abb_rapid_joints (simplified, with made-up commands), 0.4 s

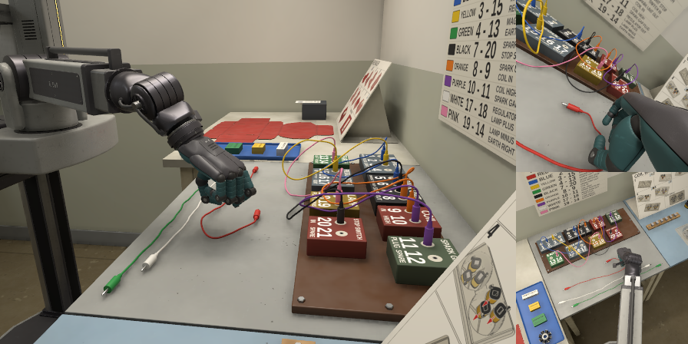R joints 30 88 37 16 -54 -24, 607 -262 41, 0 3 -100, 98 -19 0, 5, tips 17 30 104, 18 66 105, 6 36 87, -9 32 78, -18 32 70. Torso joints 609. Base. Camera 797 -886 314, -20 93 -30, 98 20 -2
MoveAbsJ [30.5,88.1,36.9,15.9,-54.2,-24.0], v10, fine, tool0;
g_MoveTo 5.5;
Set_thumb [17.1,30.4,103.8];
Set_index [17.7,65.8,105.3];
Set_middle [6.4,35.9,86.6];
Set_ring [-8.9,31.8,78.5];
Set_little [-18.0,32.1,70.1];
Set_torso [608.7];
Set_base [0.0,0.0,0.0];

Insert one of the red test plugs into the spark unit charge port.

MoveAbsJ [31.8,86.4,76.5,31.5,-62.1,-33.7], v400, fine, tool0;
g_MoveTo 5.3;
Set_thumb [17.5,30.0,104.5];
Set_index [18.3,66.2,105.3];
Set_middle [6.3,35.3,86.2];
Set_ring [-8.8,31.4,77.3];
Set_little [-17.4,32.8,70.8];
Set_base [0.1,0.1,0.0];
